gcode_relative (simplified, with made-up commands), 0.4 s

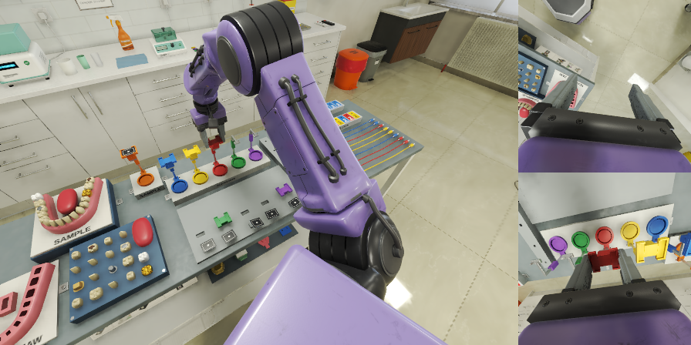R 559 -419 177, 2 -2 -100, 38 92 -1, 48. L 379 448 343, 0 0 -100, 0 100 0, 94. Base. Head -53 48. Camera 97 -62 650, 40 -53 -75, -80 -61 0

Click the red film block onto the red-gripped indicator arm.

T1 G91 G1 X-0.2 Y-0.9 Z-6.4 A0.0 B0.0 C0.0 S34.7
